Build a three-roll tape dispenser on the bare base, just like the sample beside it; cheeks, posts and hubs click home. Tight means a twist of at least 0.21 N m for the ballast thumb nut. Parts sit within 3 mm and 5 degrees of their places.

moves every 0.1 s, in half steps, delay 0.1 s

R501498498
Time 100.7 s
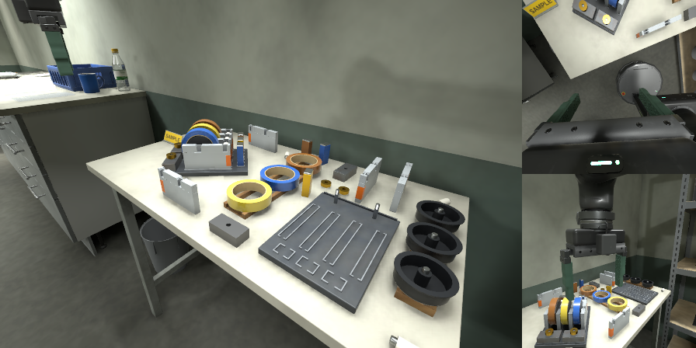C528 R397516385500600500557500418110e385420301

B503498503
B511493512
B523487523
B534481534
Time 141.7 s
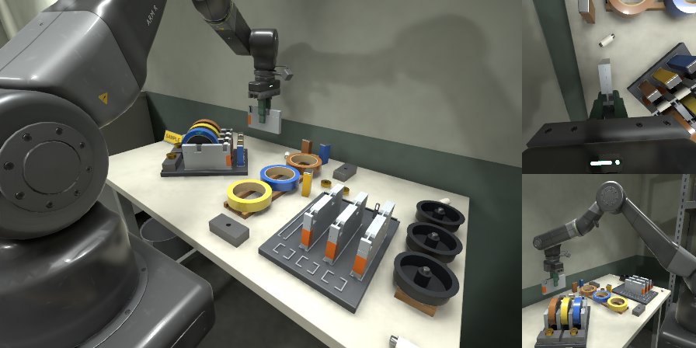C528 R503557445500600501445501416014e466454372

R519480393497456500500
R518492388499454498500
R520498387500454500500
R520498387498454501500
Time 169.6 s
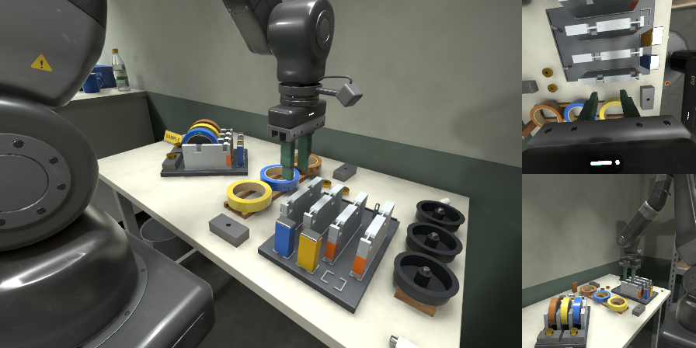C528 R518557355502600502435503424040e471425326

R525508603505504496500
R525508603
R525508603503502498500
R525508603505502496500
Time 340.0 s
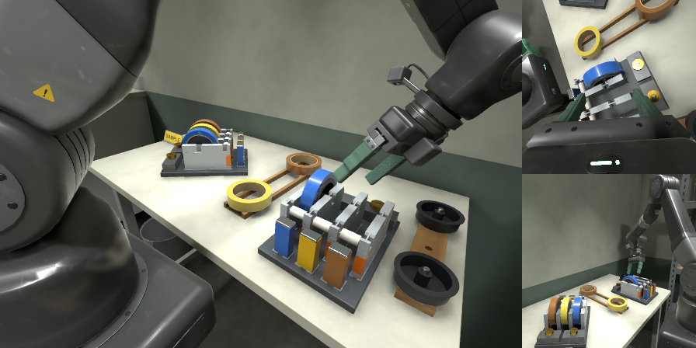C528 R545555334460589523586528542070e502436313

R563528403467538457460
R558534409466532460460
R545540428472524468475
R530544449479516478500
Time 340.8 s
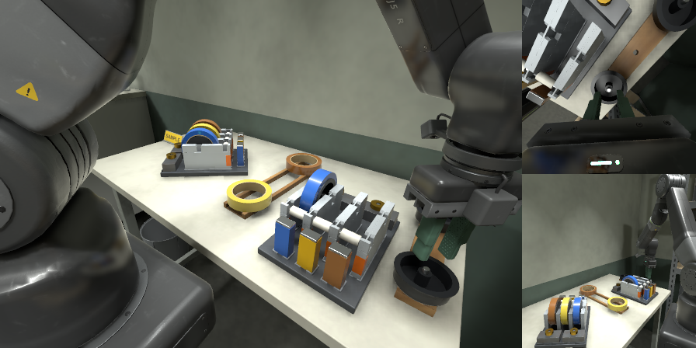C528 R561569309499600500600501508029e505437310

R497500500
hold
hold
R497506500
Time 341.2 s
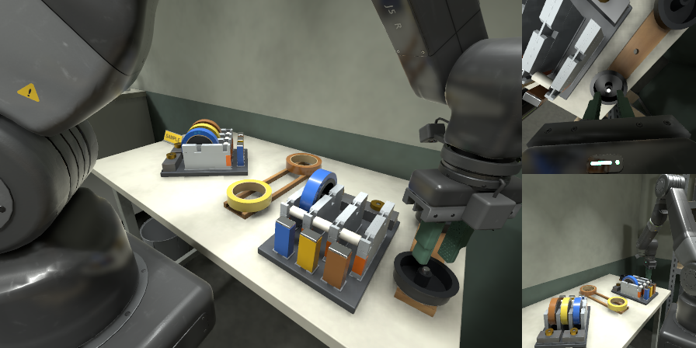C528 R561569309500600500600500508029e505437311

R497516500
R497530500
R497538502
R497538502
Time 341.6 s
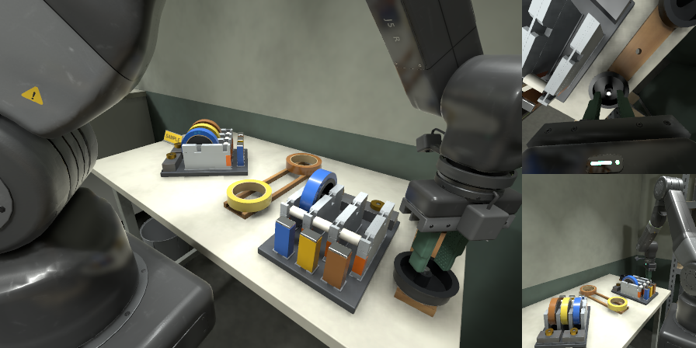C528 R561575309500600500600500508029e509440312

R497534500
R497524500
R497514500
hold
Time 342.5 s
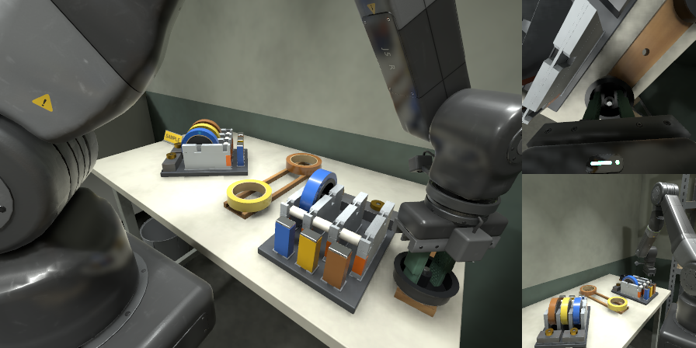C528 R561581309500600500600500508027e513443313

hold
hold
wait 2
R500486500
R500470500
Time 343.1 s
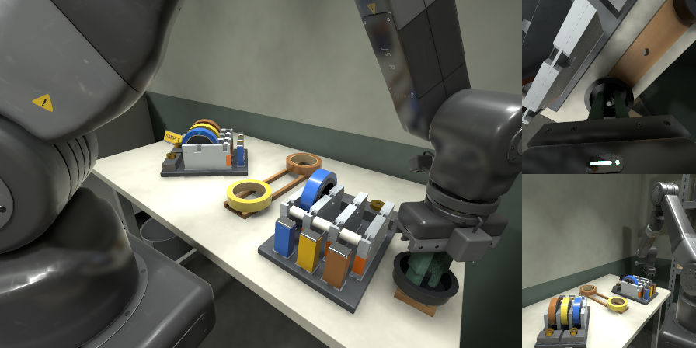C528 R561580309500600500600500508017e512443313

R497444500
R496422501
R494404502
R489398508500502500500
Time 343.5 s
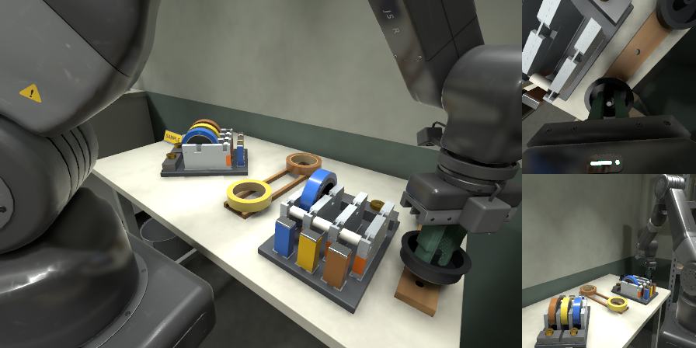C528 R561565310500600500600500508017e502435310

R475404520
R457418533500504500500
R437444550500506500500
R424466562501508502500
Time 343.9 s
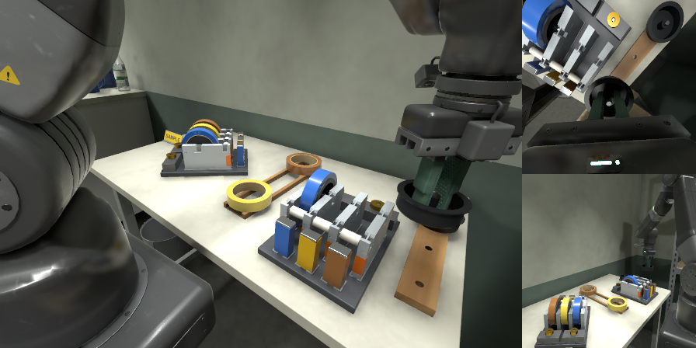C528 R552548317501600500600499505017e485426309

R417484570501510502500
R414494572501510502500
R411500572500510500500
R411502572500510500500
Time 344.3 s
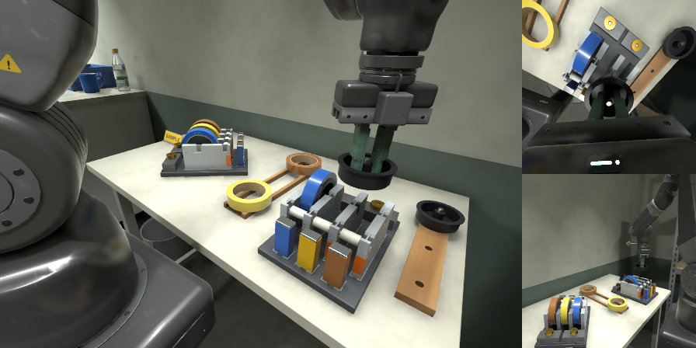C528 R534546332500600500600500498017e472422311

R412500573501510502500
R412500573503510500500
R412500573503510500500
R414502572501508502500
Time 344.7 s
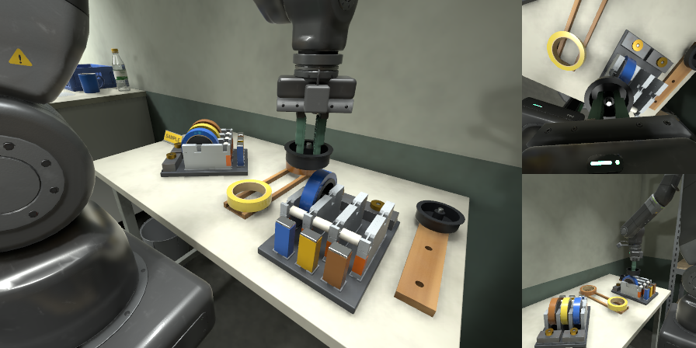C528 R516546347501600500599499490017e462420313

R415506571501508502500
R420514567501510502500
R432530559501508502500
R446546549501506502500
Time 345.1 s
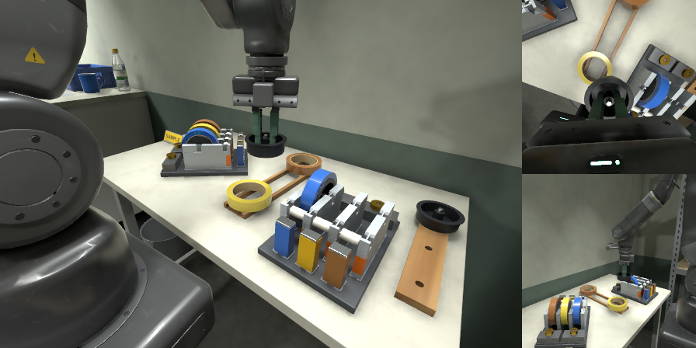C528 R499549361500600500599500484017e457420318

R465560533
R478568518
R489566508500502500500
R497558502
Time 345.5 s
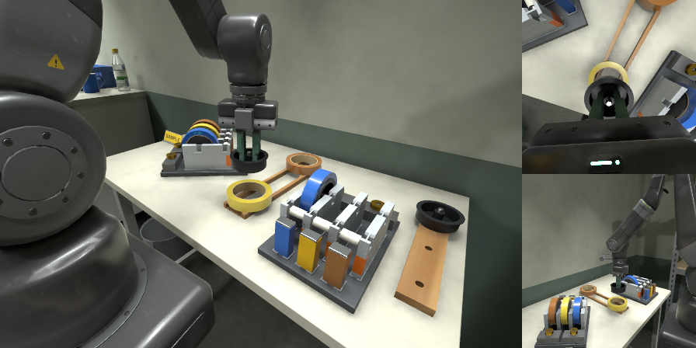C528 R494563366500600500598500482017e461425331

R499544498
R499530498
R499514498
hold
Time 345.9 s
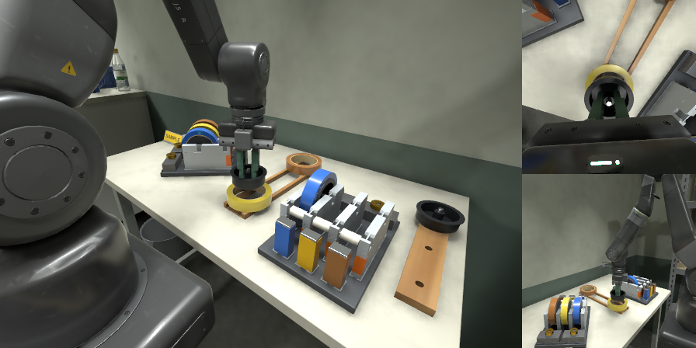C528 R493570366500600500598500482017e464428338

hold
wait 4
R502500499
hold
hold
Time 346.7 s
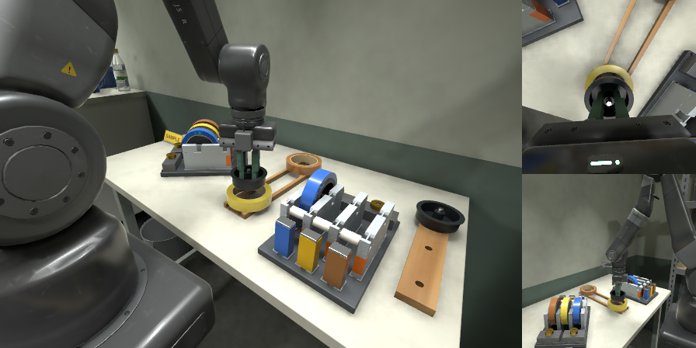C528 R494570366500600500598500482017e464428338

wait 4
R499512498
R499524498
R500526500
R500524500
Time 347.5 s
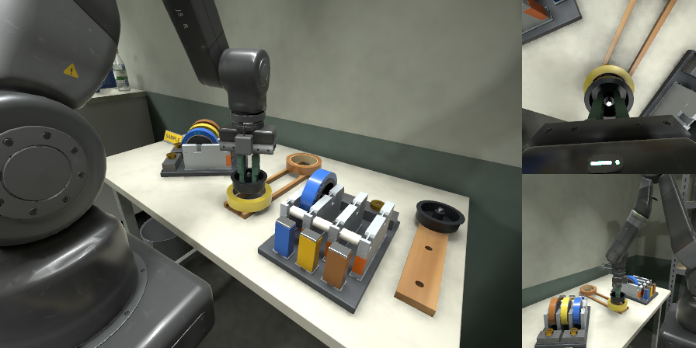C528 R494573366500600500598500482017e466431342

R499522498
R499520498
R499520498
R499520498
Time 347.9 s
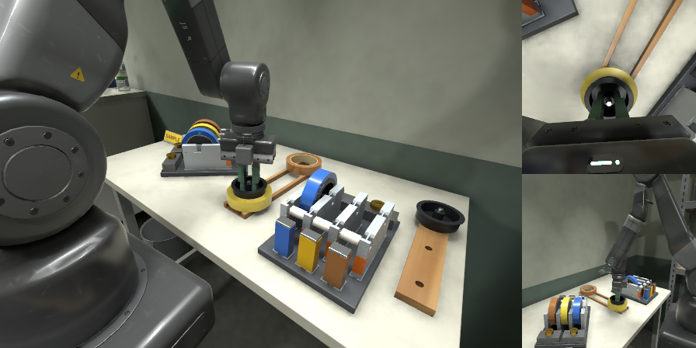C528 R494578366500600500598500482017e468434347

R499520498
R499518498
R500522497
R499530498
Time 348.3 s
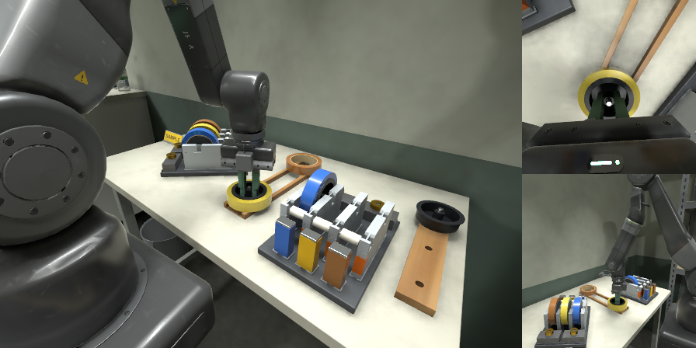C528 R494581366500600500598500482017e469435349

R499532498
R499530498
R500518497
R500504497
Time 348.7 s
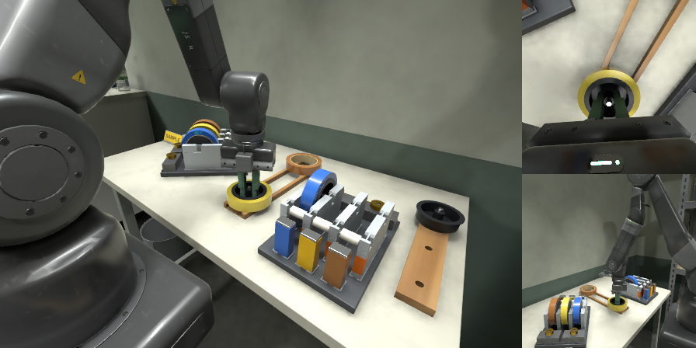C528 R494581366500600500598500482017e469435349

R500492497
R499482498
R499482498
hold
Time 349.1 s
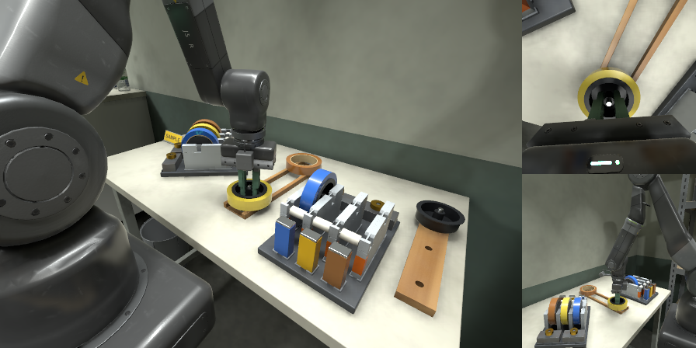C528 R494579366500600500598500482017e468434347

hold
hold
hold
R499504498
R499510498
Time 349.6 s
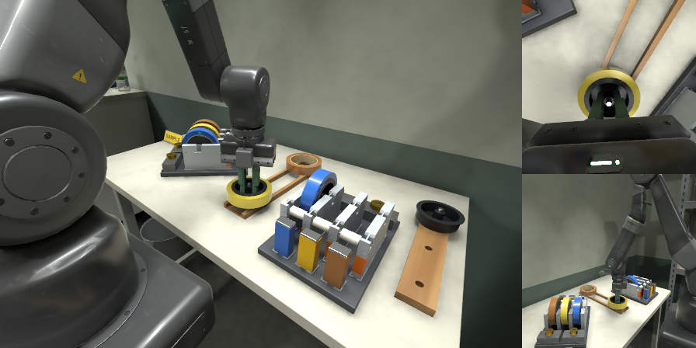C528 R494579366500600500598500482017e468434347

R499512498
R499510498
hold
hold
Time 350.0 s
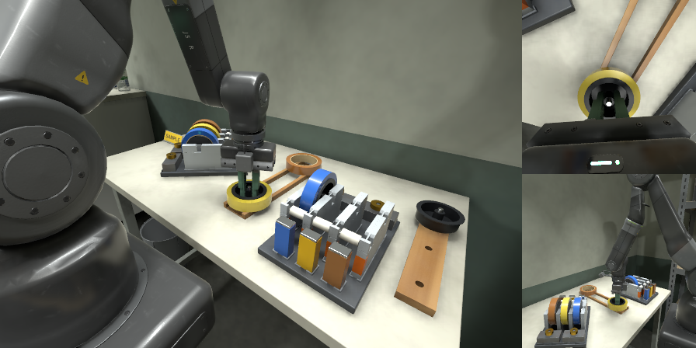C528 R494581366500600500598500482017e469435349

R499502498500500500510
hold
hold
hold
hold
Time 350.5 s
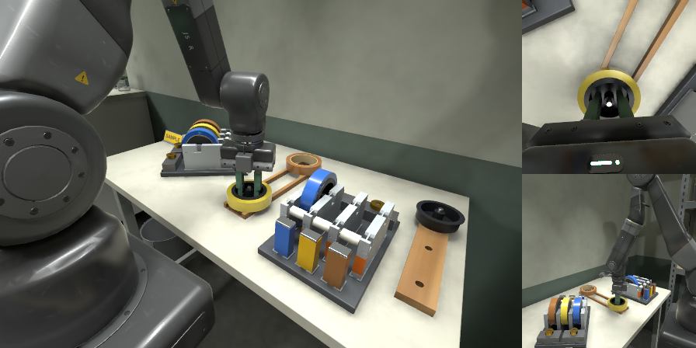C528 R494582366500600500598500482027e469435349

hold
R500488500
R499474498
R499450498498500501500
R499432498494500502500
R500426500481500504500
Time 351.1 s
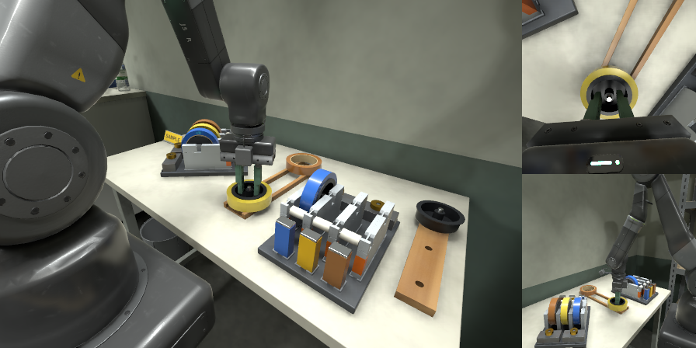C528 R494574366499600499598500482027e465430341

R501434502466500505500
R501456504450500509500
R501482504439500512540
R502504506433500514540
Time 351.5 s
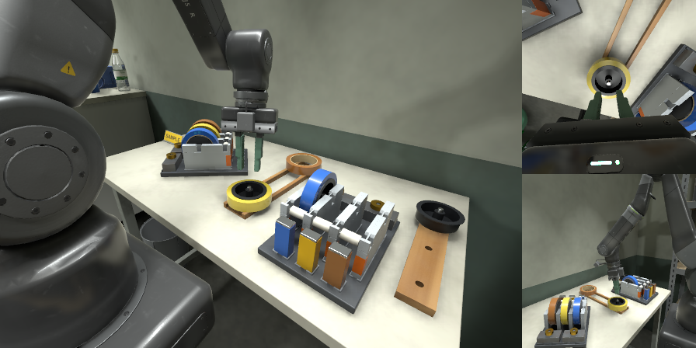C528 R494562367494596471598500482027e464432345

R502516506435500512540
R501526504445500510540
R499530498459500508540
R498526494474500504540
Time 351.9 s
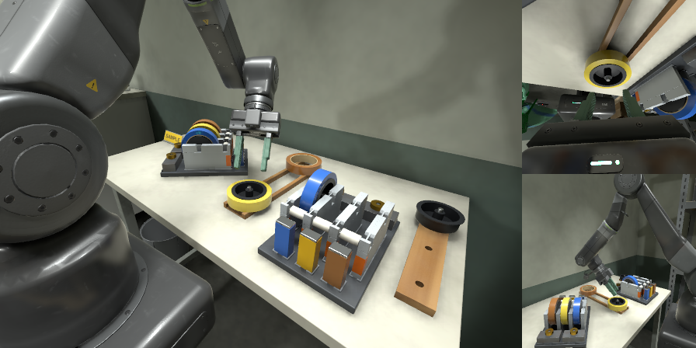C528 R494566368488574434598500482067e470449366

R500522493487500502540
R499512496496500501535
hold
hold
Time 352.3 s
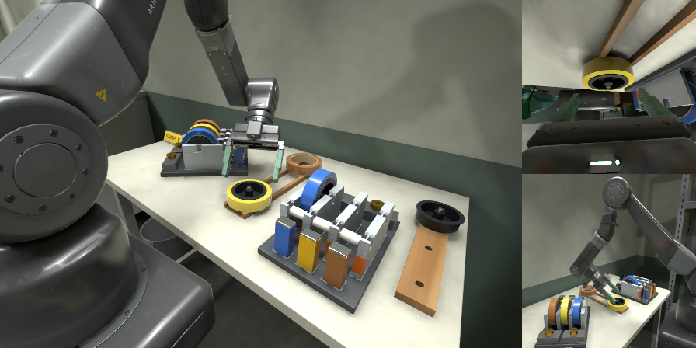C528 R494570368486567427598500481110e471453370

hold
R500500497
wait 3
R499506496
R498514494
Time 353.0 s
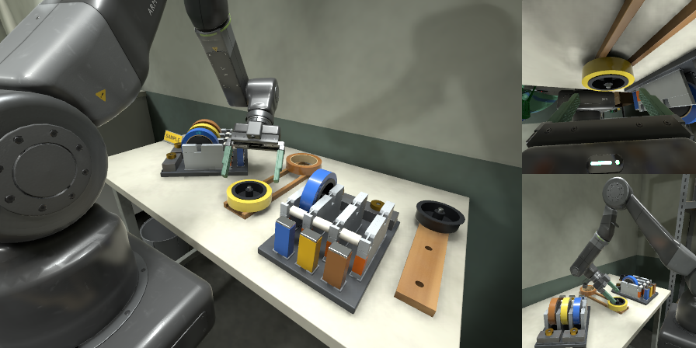C528 R494570367486567427598500481110e471453370

R499526491
R499534488
R499536488
R499532491
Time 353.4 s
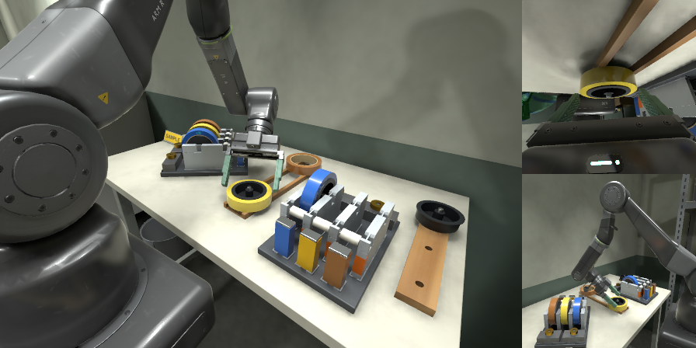C528 R494577365486567427598500481110e472457373

R498522494
R498514494
R499506496
hold
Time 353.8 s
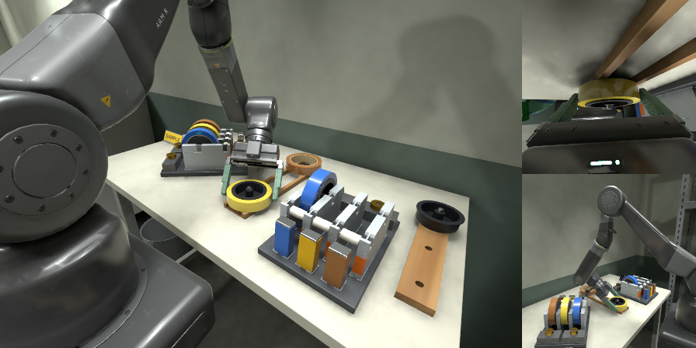C528 R493581364486567427598500481110e473459375

hold
R499498498500500500460
R499498498500500500460
R499500498500500500460
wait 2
R502498499500500500490
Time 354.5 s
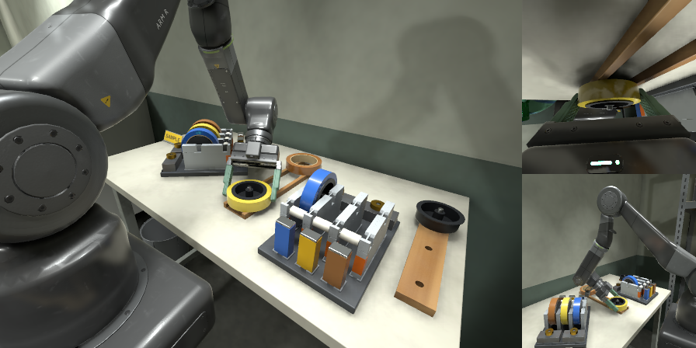C528 R493581364486567427598500481102e473460375

R502498499500500500490
R499498498500500500490
hold
hold
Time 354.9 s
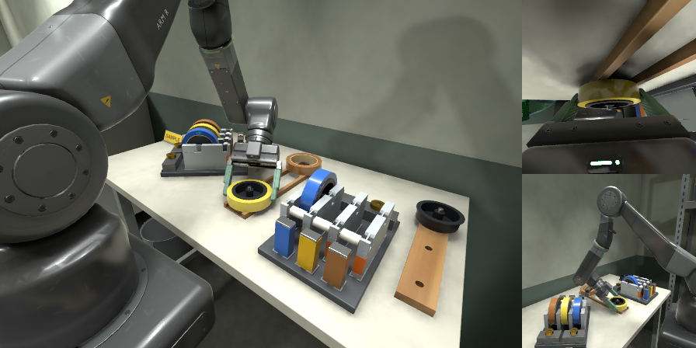C528 R493581364486567427598500482102e473460375

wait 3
R500486497
R500472497
R505448496503498500500
R508428494508498501500
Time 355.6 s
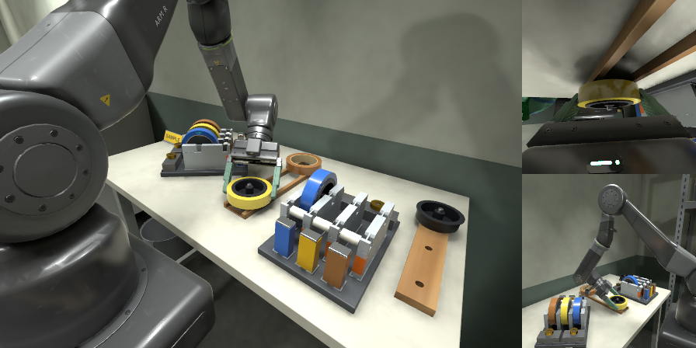C528 R494577364486567427598500482102e472455372

R519416486520496503500
R530412481530492503500
R546418474542488507500
R555428470553486511500
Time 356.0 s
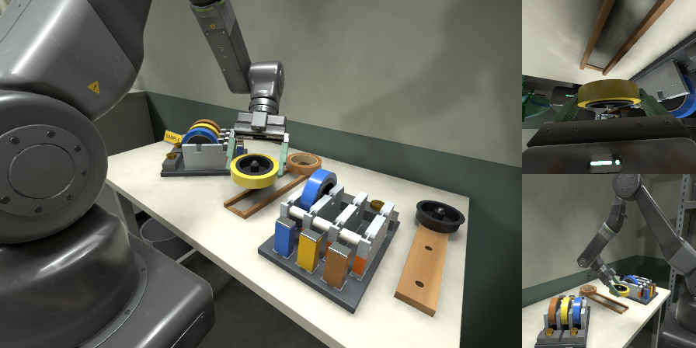C528 R499559362488579439599505487102e470437351

R560436467556484516500
R561440466558480519500
R561442466558476525500
R559440465557474528500
